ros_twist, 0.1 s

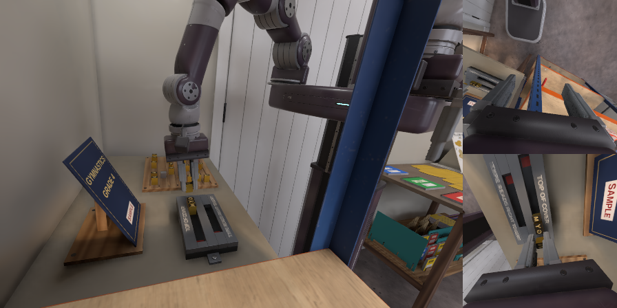R 452 -117 928, -11 2 -99, 94 -31 -11, 17. L 269 209 1111, 0 0 -100, 0 100 0, 94. Base. Camera 672 307 1166, -60 -74 -30, -79 60 11

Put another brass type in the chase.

right_twist: {linear: {x: 0.034, y: 0.161, z: -0.018}, angular: {x: 0.03, y: 0.04, z: 0.05}}
right_gripper: {position: 0.010}
left_twist: {linear: {x: 0.000, y: 0.000, z: 0.000}, angular: {x: 0.00, y: 0.00, z: 0.00}}
left_gripper: {position: 0.094}
cmd_vel: {linear: {x: 0.000, y: 0.000}, angular: {z: 0.00}}
